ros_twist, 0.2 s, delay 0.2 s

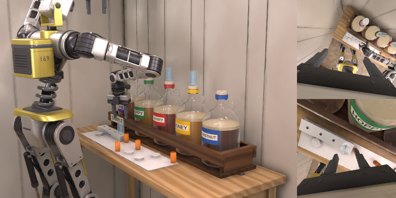R 363 -101 139, 15 6 -99, 37 -93 0, 51. L 427 123 671, 0 0 -100, 0 -100 0, 110. Base. Camera -1051 -1481 589, 75 63 -18, 64 -77 -1

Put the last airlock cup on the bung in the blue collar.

right_twist: {linear: {x: 0.000, y: 0.000, z: 0.000}, angular: {x: 0.00, y: 0.00, z: 0.00}}
right_gripper: {position: 0.051}
left_twist: {linear: {x: 0.000, y: 0.000, z: 0.000}, angular: {x: 0.00, y: 0.00, z: 0.00}}
left_gripper: {position: 0.110}
cmd_vel: {linear: {x: 0.000, y: 0.000}, angular: {z: 0.00}}
